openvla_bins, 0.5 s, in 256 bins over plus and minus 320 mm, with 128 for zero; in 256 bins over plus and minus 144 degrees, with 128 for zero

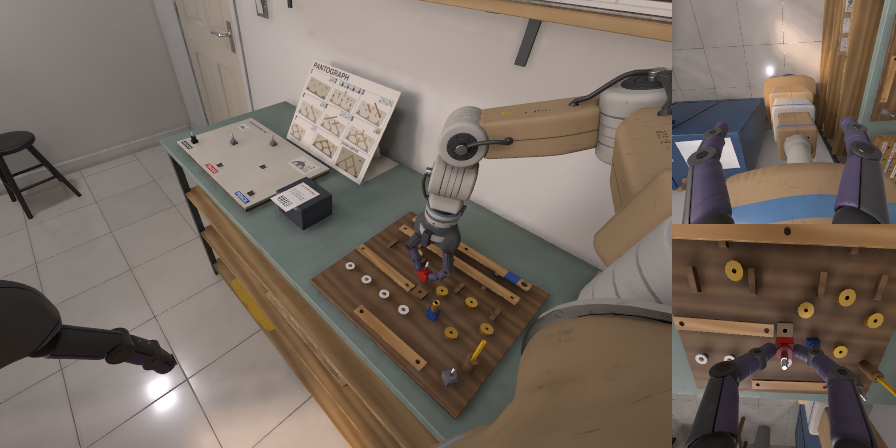R 189 97 696, 0 73 68, 67 51 -54, 17, tips 0 -16 146, 0 17 146. L -209 151 253, 0 74 67, 76 -43 48, 126, tips 0 75 146, 0 -74 147. Base. Head -40 42. Camera 634, 0 -74 -67

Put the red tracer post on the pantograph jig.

87 107 128 128 129 129 4 128 128 128 128 128 128 128 128 128 128 128 128 255 128 128 128 128 128 128 128 128 128 128 128
